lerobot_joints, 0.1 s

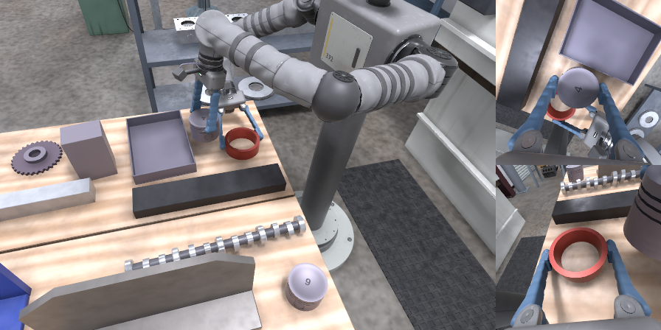R joints 44 46 -59 118 -106 52 -44, 455 3 25, 12 86 -50, 99 -14 -1, 113. L joints 100 11 -90 85 -127 110 -139, 566 -30 137, 19 1 -98, 5 -100 0, 83. Camera 820 652 741, -35 -57 -74, -88 48 4
{"right_j1.pos": 43.8, "right_j2.pos": 46.1, "right_j3.pos": -58.6, "right_j4.pos": 118.3, "right_j5.pos": -106.4, "right_j6.pos": 51.7, "right_j7.pos": -43.6, "right_grip.pos": 91, "left_j1.pos": 100.1, "left_j2.pos": 10.8, "left_j3.pos": -89.9, "left_j4.pos": 85.1, "left_j5.pos": -126.8, "left_j6.pos": 110.3, "left_j7.pos": -138.7, "left_grip.pos": 67}

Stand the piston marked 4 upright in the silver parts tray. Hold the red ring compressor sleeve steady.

{"right_j1.pos": 43.7, "right_j2.pos": 46.1, "right_j3.pos": -58.5, "right_j4.pos": 118.4, "right_j5.pos": -106.3, "right_j6.pos": 51.6, "right_j7.pos": -43.7, "right_grip.pos": 83, "left_j1.pos": 99.6, "left_j2.pos": 2.9, "left_j3.pos": -90.9, "left_j4.pos": 66.4, "left_j5.pos": -126.8, "left_j6.pos": 108.3, "left_j7.pos": -145.5, "left_grip.pos": 59}
